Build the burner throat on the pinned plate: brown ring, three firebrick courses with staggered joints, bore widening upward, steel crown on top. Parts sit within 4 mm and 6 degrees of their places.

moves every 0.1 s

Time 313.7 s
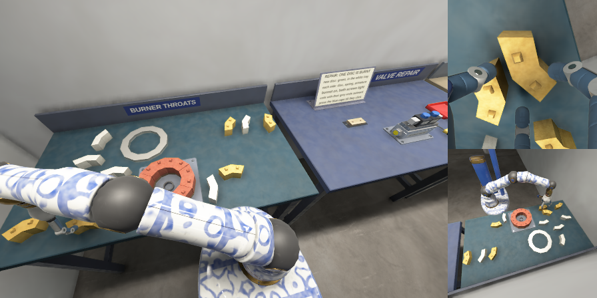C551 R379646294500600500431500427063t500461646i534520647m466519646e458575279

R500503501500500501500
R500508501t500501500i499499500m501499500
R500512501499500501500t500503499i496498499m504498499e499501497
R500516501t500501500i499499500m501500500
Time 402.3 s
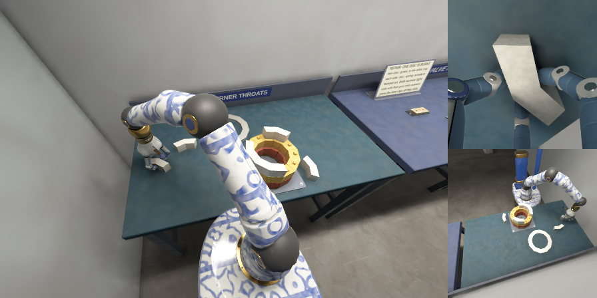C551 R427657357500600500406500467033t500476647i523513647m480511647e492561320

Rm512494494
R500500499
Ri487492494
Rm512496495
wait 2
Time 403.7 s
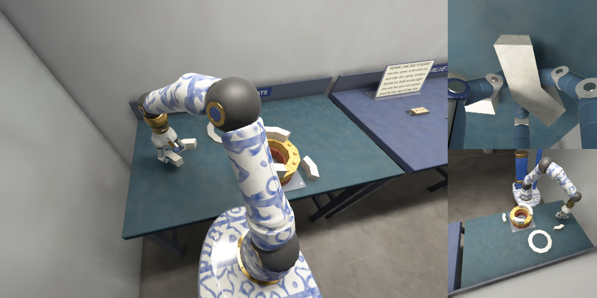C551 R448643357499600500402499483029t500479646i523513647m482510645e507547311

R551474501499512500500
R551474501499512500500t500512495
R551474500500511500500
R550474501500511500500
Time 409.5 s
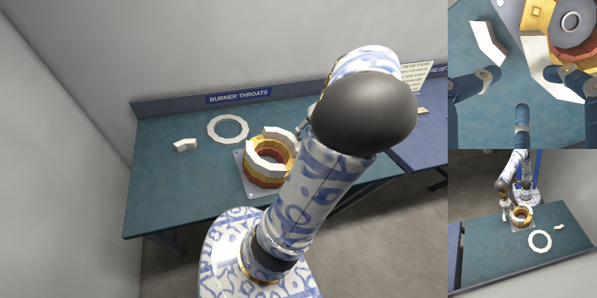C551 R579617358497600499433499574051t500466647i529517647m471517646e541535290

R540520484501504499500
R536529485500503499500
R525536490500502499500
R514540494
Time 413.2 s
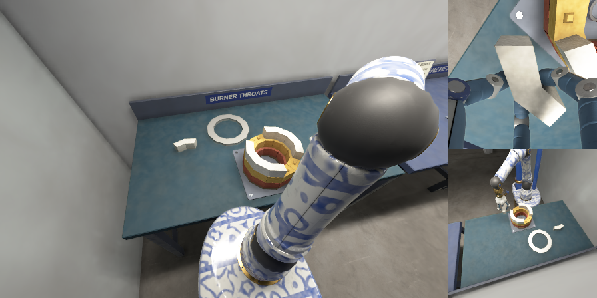C551 R589620346500600501463499593029t500479645i523513647m482510645e540534284

R481483489500518501500
R481488489500519501500
R482492489500519501500
R482495489500518501500t500511495i481488490m516496493
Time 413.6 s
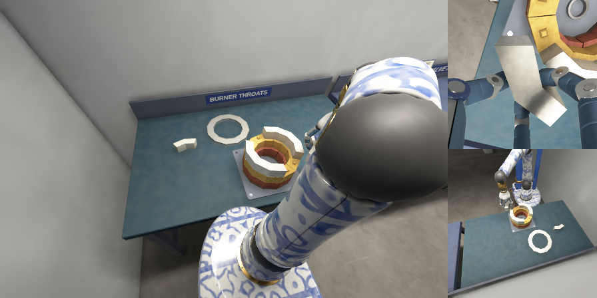C551 R581614341500600502490498599029t500479645i523513647m482510645e536533275

R481498490500518501500
R481500490500518501500
R482501490500518501500
R484501490500517502500
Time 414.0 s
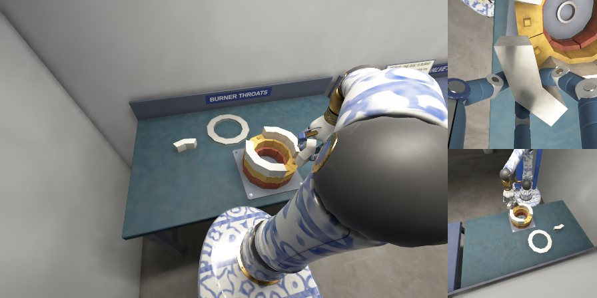C551 R573614337500600502517498598029t500479645i523513647m482510645e532532267

R486502492500514501500
R490502494500509501500
R495501497500505501500
R498500499i479489490m515497494
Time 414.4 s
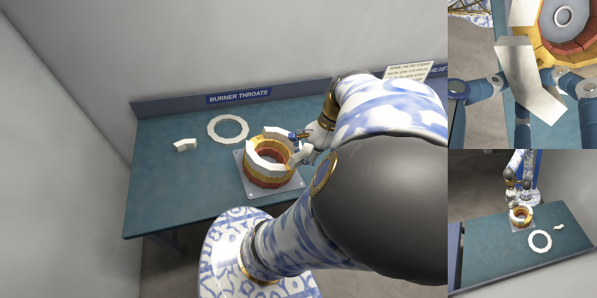C551 R568615334499600503532498595029t500479645i523513647m482510645e531533263

hold
hold
hold
R500505500501499501500
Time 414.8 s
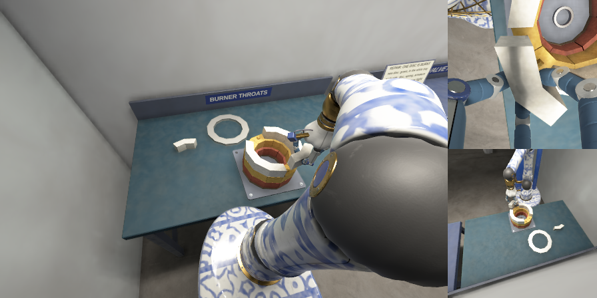C551 R568615334498600503533498595029t500480645i523514647m482511646e531533263

R500511500501498502500
R499516501501498502500t501510496i479488489
R498520502
R497520502
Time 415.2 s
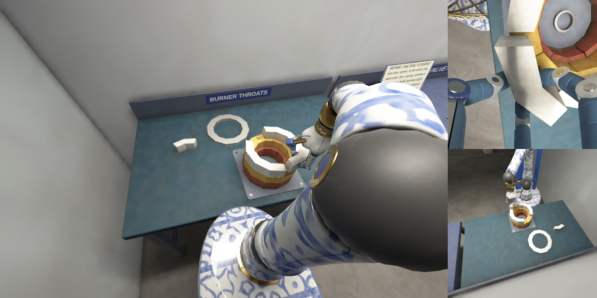C551 R567622334496600504530498595029t500480645i523514647m482511646e532532265

R498517502
R498513502
R498510501
R499506501
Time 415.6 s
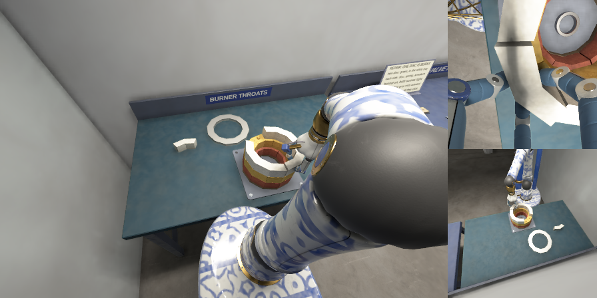C551 R566628335496600504530498595029t500480645i523514647m482511646e533532268

R500504501t500507497i484491492m511497496
R500503501t500502499i494497498m504499499
R500502500t500499500i500501500m499500500
Rt500499500i501501500m499501500
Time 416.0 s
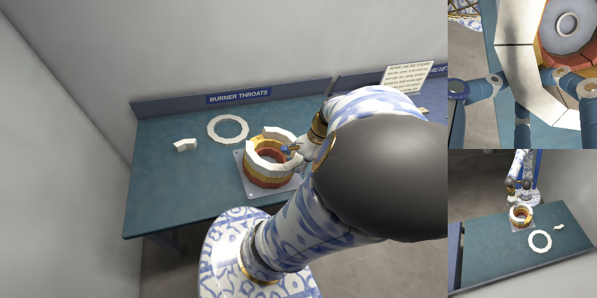C551 R566630335496600504530497595031t500479646i524514647m482511646e533532269

R500501500t500498500i501501500m498501500
Rt500498500i501501500m498502500
Rt500493500i504502500m494504500
Rt500491500i506503499m492505500
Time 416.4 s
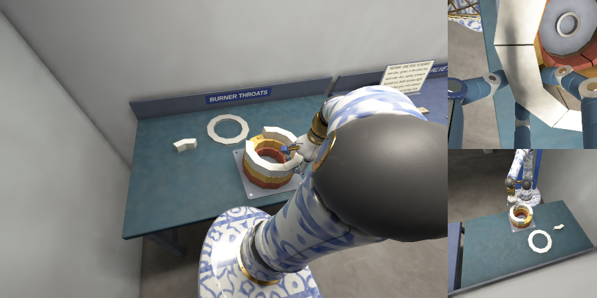C551 R566630335496600504530497595037t500475646i526516647m479513646e533532269

Rt500492501i504502500
Rt500495501i501500500
R500498500m498501501
R500492500
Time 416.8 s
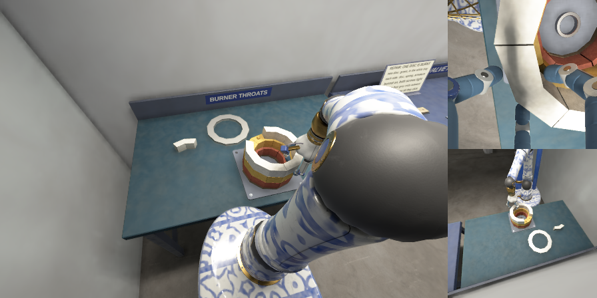C551 R566630335496600504530497595050t500468646i530517647m472516646e533532268

R500485500
R500477500
R498473501500499500500
R493476503
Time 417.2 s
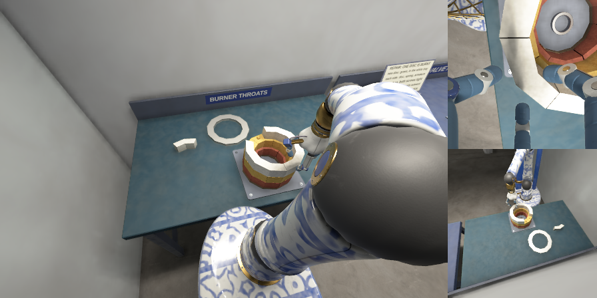C551 R566621335496600504530497595050t500467647i529517647m472517647e532532265

R485483507500498500500
R473489512500496499500
R464494517500494499500
R458498520500493500500
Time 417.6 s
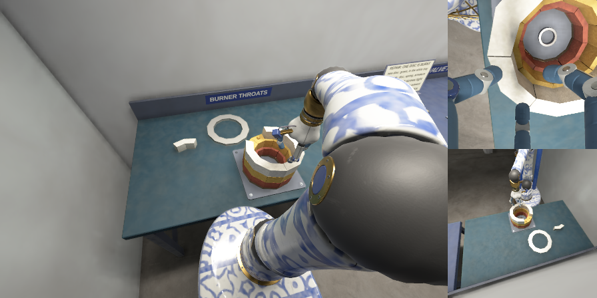C551 R555615340497600504525497597050t500467647i529517647m472517647e531533263

R454501521499492500500
R453503521500493500500
R453504521500493500500
R453505521500493500500
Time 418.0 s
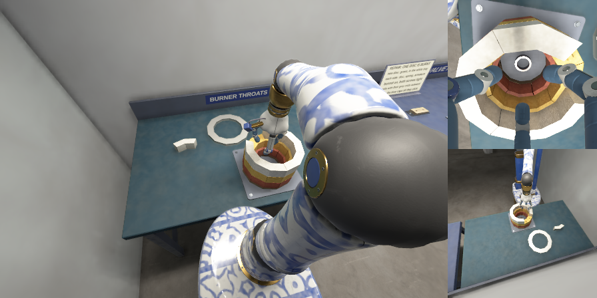C551 R535616349498600503514498599050t500467647i529517647m472517647e531532269

R453506522500493500500
R454508522500492500500
R455510522500492501500
R454513522501493501500
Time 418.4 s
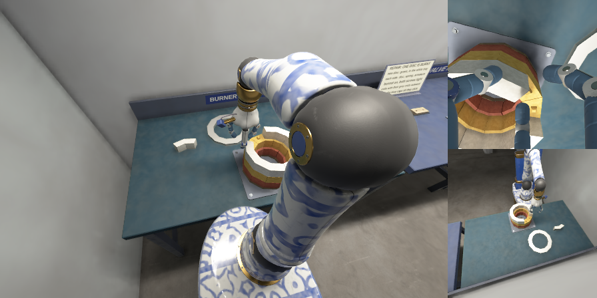C551 R515620358499600501503499600050t500467647i529517647m472517647e530533280

R453515522501493500500
R452517522500493500500
R453518522500492500500
R454520522501492500500
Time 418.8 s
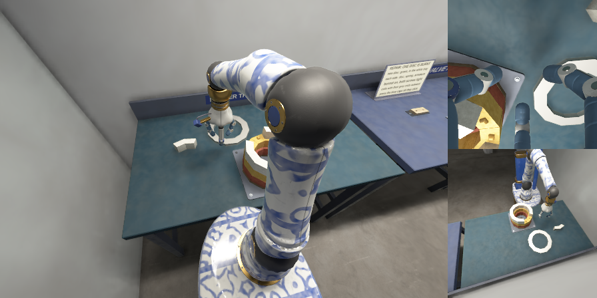C551 R495627367499600501492499600050t500467647i529517647m472517647e526537296

R454520521501493500500e487516538
R454521522500493500500
R454521522500493500500
R453521522501493500500
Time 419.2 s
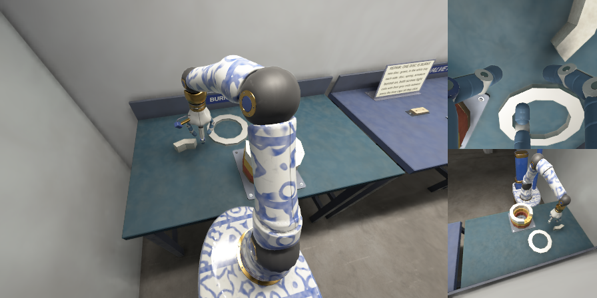C551 R474635376500600500481500598050t500467647i529517647m472517647e518545313

R454520521501493500500
R458519520500493501500
R465517517500494501500
R476515512501496500500
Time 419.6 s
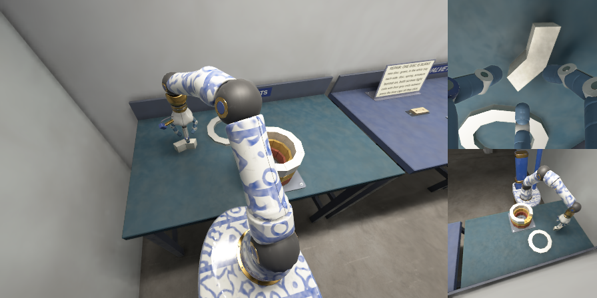C551 R456643383500600499472501596050t500467647i529517647m472517647e508557325

R486511507501497500500
R495506503
hold
hold
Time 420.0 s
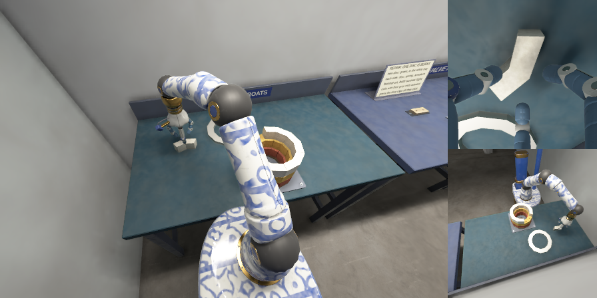C551 R453647385500600500469500595050t500467647i529517647m472517647e505561327

hold
R501504500500501501500
R502508500t500501500i498499500m501499500
R501513501i499499500
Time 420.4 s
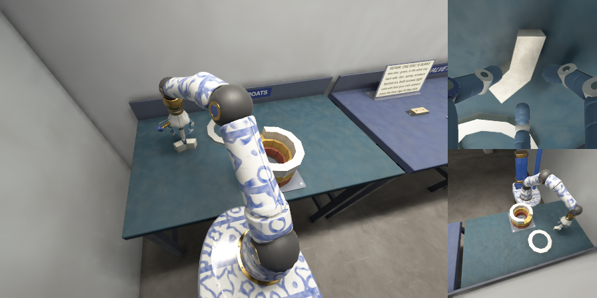C551 R453648385499600500470500595050t500467647i529517647m472517647e505561327

R500516500t500503500i497498500m503498500
R500517500t500505500i495497500m505497500
R501516500t500505500
R500512500t500505500i495497500m505497500
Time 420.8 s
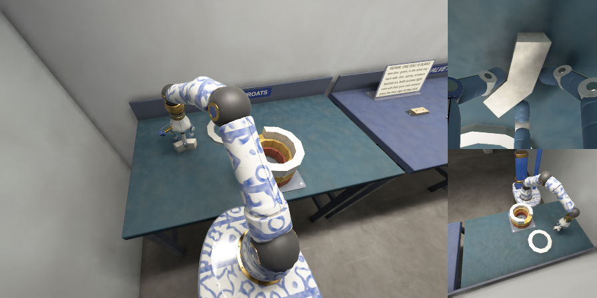C551 R453655386499600500470500595040t500472647i524514647m476514647e504563329

R500507500t500505500i495497500m505497500
R500503500t500499500i495497500m505497500
Rt500501499i498499499m501499499
Rt500507497i492495496m507496496
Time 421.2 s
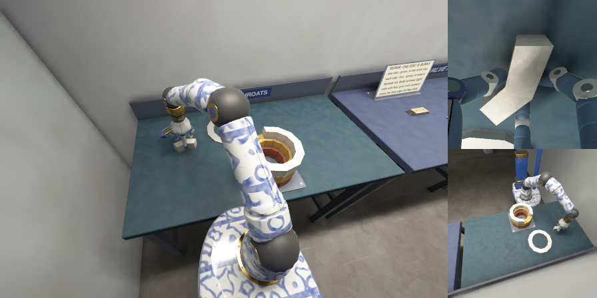C551 R453657386499600500470500595034t500473647i521512647m479512647e504564330

Rt500514495i487492493m513492493
R501499500t500516494i484489491m517490491
R506494499m515489492
R513487498500498500500
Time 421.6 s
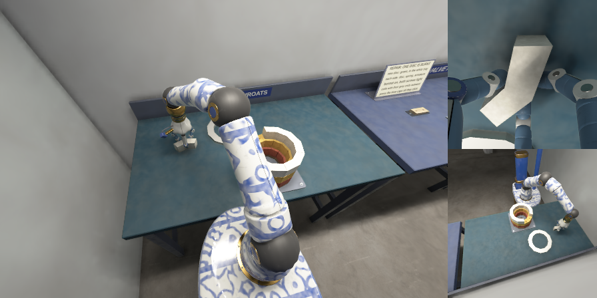C551 R454657385499600500470500595030t500475646i519512645m482512645e505563329

R525476496500496500500i486489493m513489493
R536468495500494500500
R544467493499493500500
R548470493499492499500
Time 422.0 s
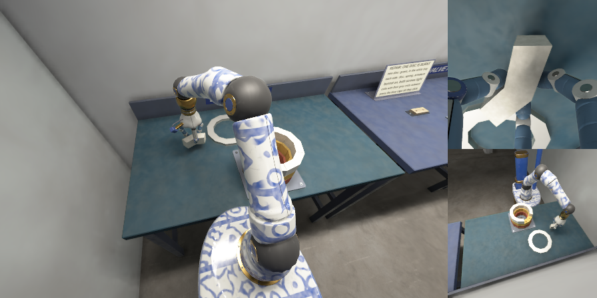C551 R465647384499600501464499593030t500475646i518512646m482512645e515553323

R550472493499491499500i487489493m512488493
R550472492499491499500
R549473492499492499500
R550472492498492499500
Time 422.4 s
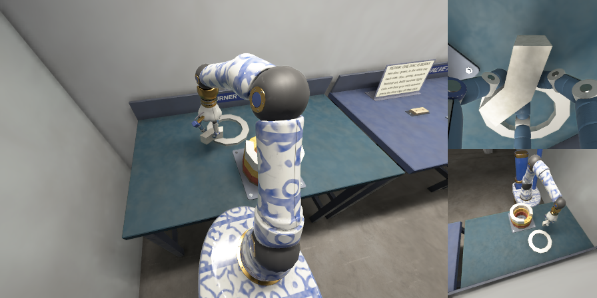C551 R489633380500600500451500587030t500475646i518511646m482511645e526544312

R549472492498492499500
R550473493499492499500i488488493m512488493
R550473493499492500500
R550473493499492500500
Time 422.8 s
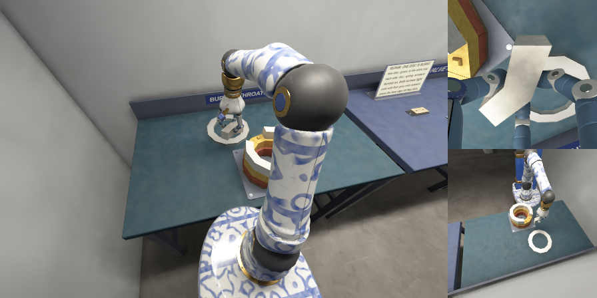C551 R511622377500600499441501581030t500474646i518511646m482511645e532539302

R546477493499492499500
R540483494499493499500
R529493496499495499500
R518501497499497499500i489488493m511488494
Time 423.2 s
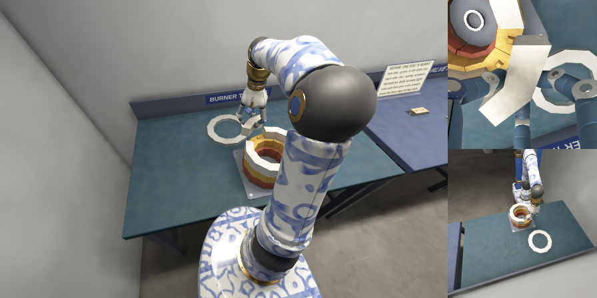C551 R528615375500600498433502574030t500474646i518511646m482511645e535537296

R508502499
hold
R500500500
hold
Rm510487493
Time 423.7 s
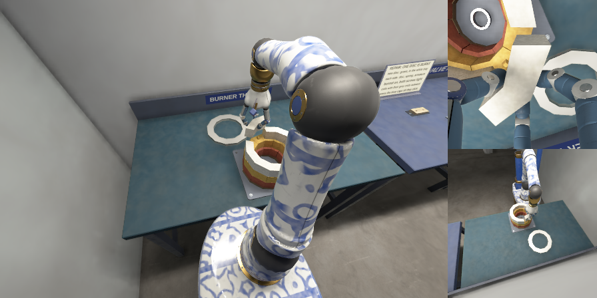C551 R530615375501600498432502573030t500474646i519510646m482511646e536537296

R500505499500500499500
R500511499500501498500
R501516498i490488494
R502519498
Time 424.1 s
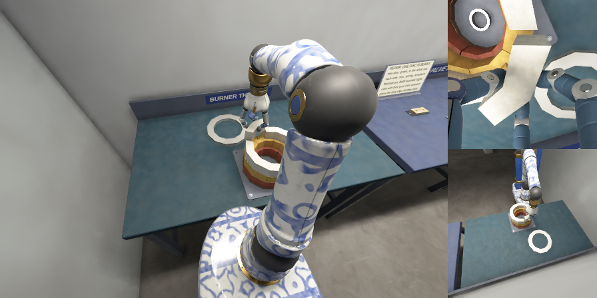C551 R530620374503600498433504574030t500474647i518510645m481510646e536537297

R503519498
R502518497
R502514498
R501510498t500517493i491488494m509488494
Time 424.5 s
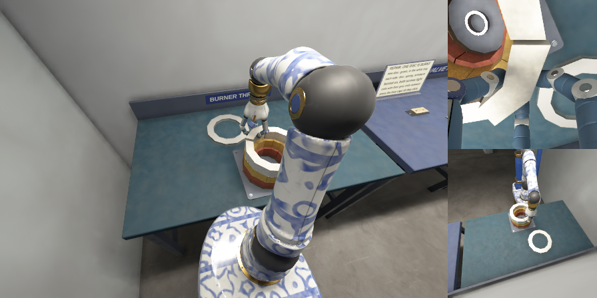C551 R531628373503600498433504574030t500473647i519510646m482510646e536537298

R501506499
R501504499t500513495i493492496m508492496
R501503500t500504499i497497499m502497499
R500502500t500499500i500501500m499500500
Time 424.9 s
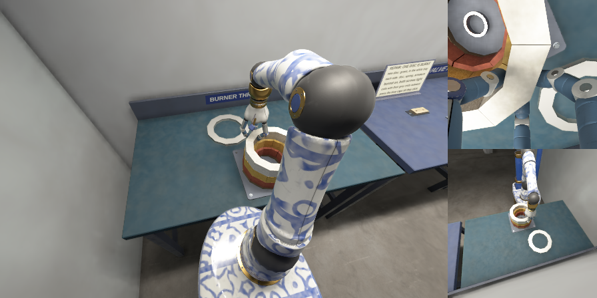C551 R531630373503600498433504574031t500473647i519510646m482510646e536537299

Rt500499500i501500500m499500500
Rt500498500i502501500m498501500
Rt500498500i503501500m498501500
Rt500495500i507504500m493504500
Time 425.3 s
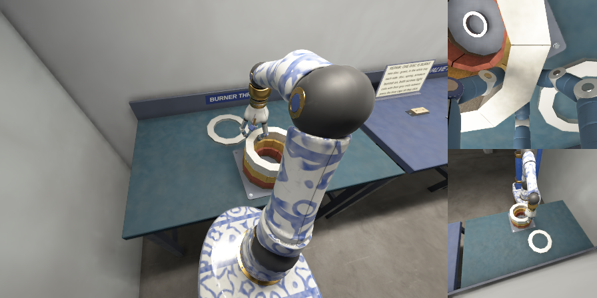C551 R531630373503600498433504574035t500470647i521512646m480512646e536538299

Rt500494499i508504500m491505500
Rt500497500i506504501
Rm496502501
R500498500t500501500i502501500
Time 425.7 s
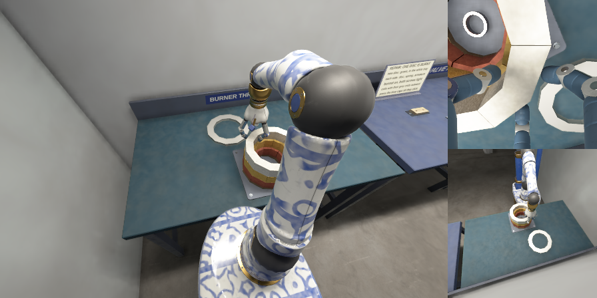C551 R531630373503600498433504574050t500466647i527516646m472516646e536538299

R500493500i501501500
R500486500t500497500i504502500m497502500
R500477500t500497500i503502500
R499474501
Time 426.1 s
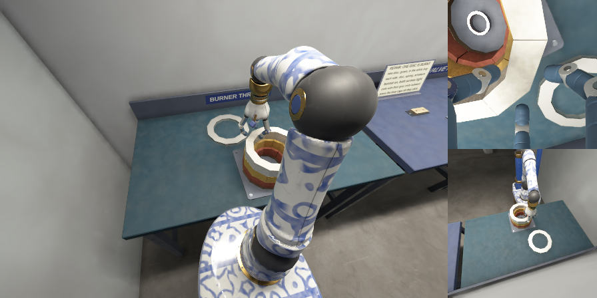C551 R531626373503600498433503574053t500465647i530517647m470517647e536537297

R495479504499498500500
R489487510499495501500
R480497519500491501500e504507519
R471506526500488501500
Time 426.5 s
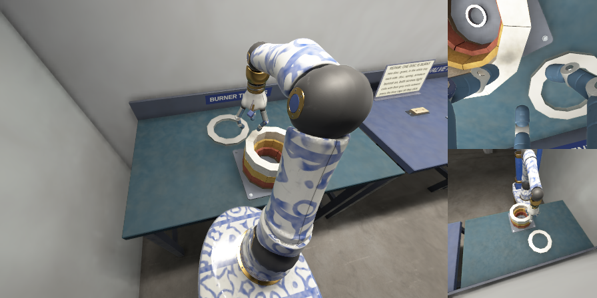C551 R526618377502600497427503569057t500464647i531518646m468518647e536538300

R466515531500486501500
R463521533501485501500
R462524533501484501500
R462525534501484501500
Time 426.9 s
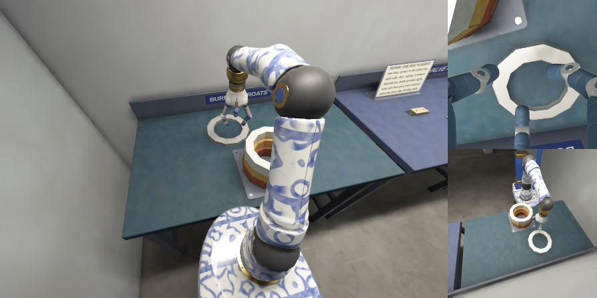C551 R511626391501600498414503551057t500464647i531518646m468518647e534546317

R462526534501484501500
R462526534501484501500
R461526534501484501500
R463527533501485501500
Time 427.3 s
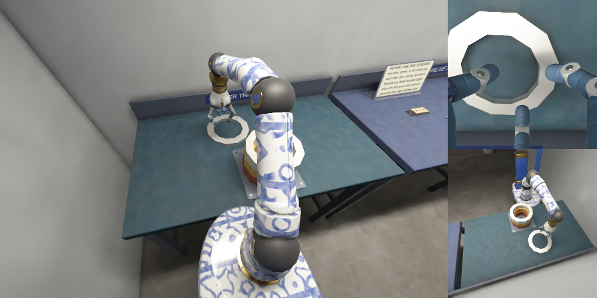C551 R494637405501600498405502530057t500464647i531518646m468518647e527561333

R465530531502486501500
R470530526502487501500
R478526518502491501500
R487519511501495501500
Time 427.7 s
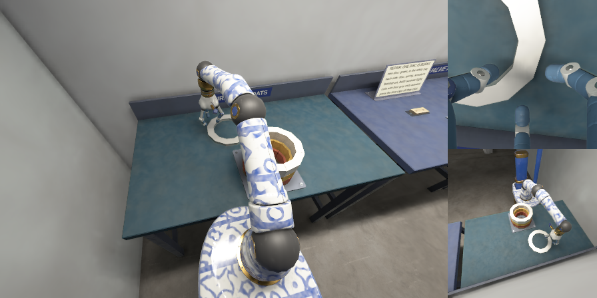C551 R482649416500600499401500512057t500464647i531518646m468518647e517579344

R495509505
R499503502501499500500
hold
hold
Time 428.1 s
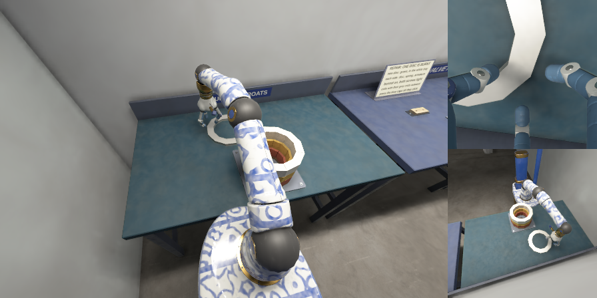C551 R480652418500600499401500510057t500464647i531518646m468518647e516581345

R500503501
R500508501501501500500
R500514500
R501516500501500500500
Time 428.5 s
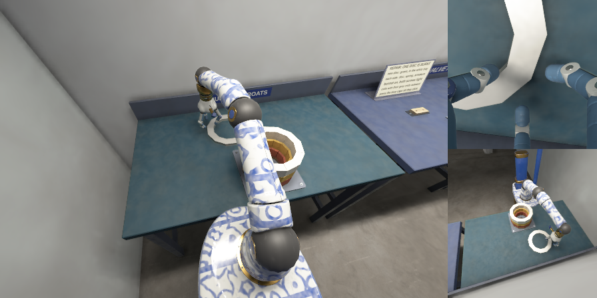C551 R480654418500600500401500511057t500464647i531518646m468518647e516582345

R501516500
R500515500t500503500i498499500m503499500
R500511500t500505500i496498500m504498500
R500507500t500505500m504497500
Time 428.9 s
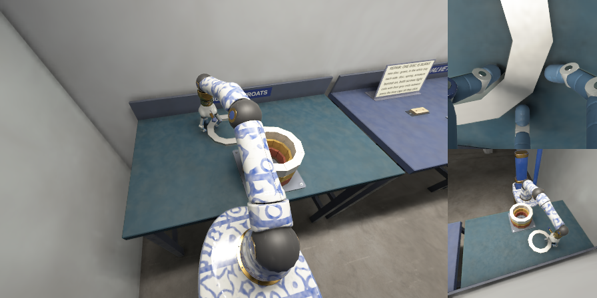C551 R480662418500600500401500511053t500466647i530517646m470518647e517583346

R500503500t500505500i496498500m504497500
R500502500t500505500i496498500m504497500
Rt500502500i496498500m504498500
Rt500499500i496498500m502499500
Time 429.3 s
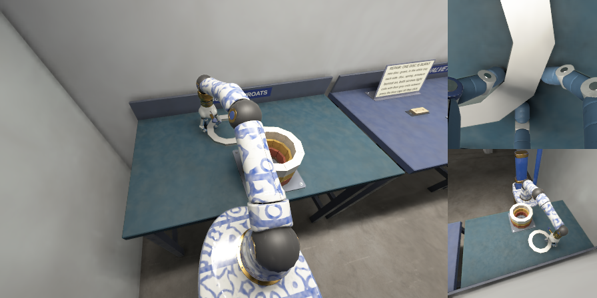C551 R480662418500600501401500511045t500470647i527516646m474515647e516583346

Rt500506498i494496498m507496498
Rt500519493i480488491m521488490
Rt500530486i469481481m533481480
Rt500532483i467479477m534479476
Ri471479480m528478479
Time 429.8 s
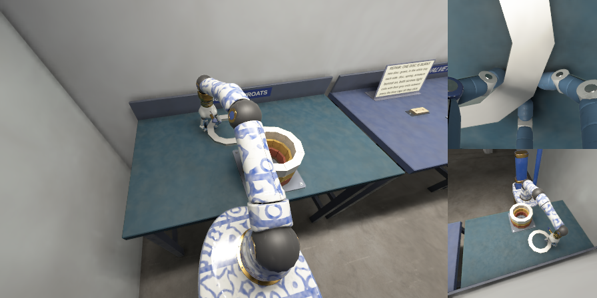C551 R480663418500600501401500511034t500472646i519515644m482515644e516583346

Rt500530485i474479481m526477480
R500499500i474478481m525477480
R500494500i475478481m525476480
R500486500
R500473500
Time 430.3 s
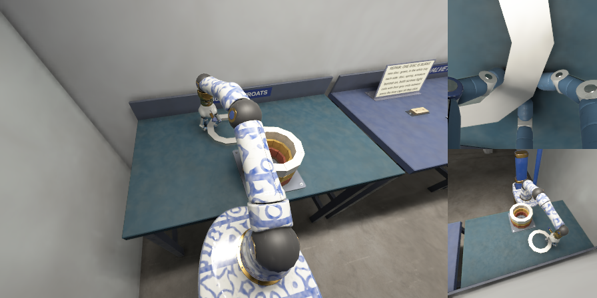C551 R480660418500600501401500511034t500471646i518514644m482514644e516582346

R500461500t500531484i476477482m524476481
R500451499t500532483i479478483m522476481
R500445499
R500443499i480477484m521475482
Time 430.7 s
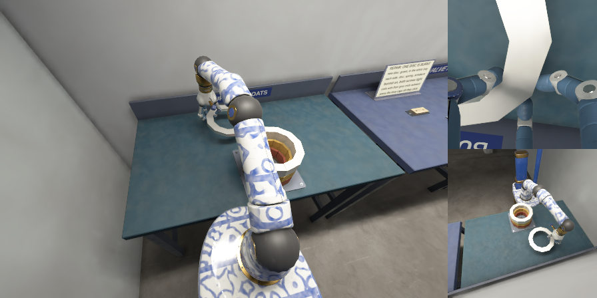C551 R480641418499600501401499511033t500470647i517514644m483514644e515578343

R500443499
R503445494
R507449488499501498500i481478485m520475483
R513459482499502497500
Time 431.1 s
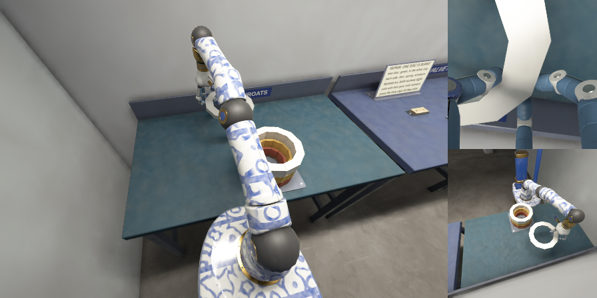C551 R482617416499600501401499511033t500470647i517513644m483513644e509581343

R517470478499502497500t500534482i482477485m519475483
R522474473499503497500
R525477467499503497500i483477485m518475483
R529480461499504496500e531453461
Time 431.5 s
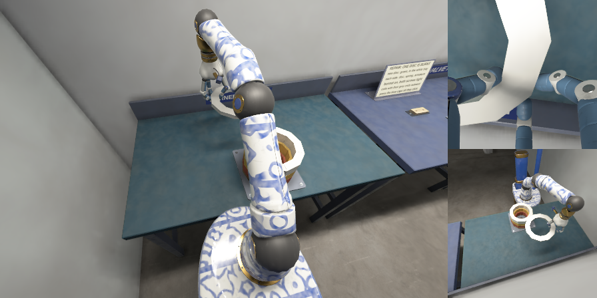C551 R491606405503600500401503515033t500470647i517513644m483513644e520560331

R532486457499504495500i484477486m517474484e528459458
R532494457498504495500
R532500458498504495500i485477487m516474485
R532503458498504496500
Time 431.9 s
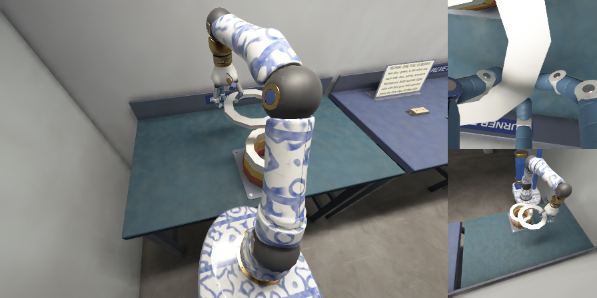C551 R504602386508600499403508521033t500469647i517513644m483513644e531543312

R532505458498504496500i486476487m515474485
R531506459498504495500
R528507462498504495500i487476487m514473485
R525508467498503496500
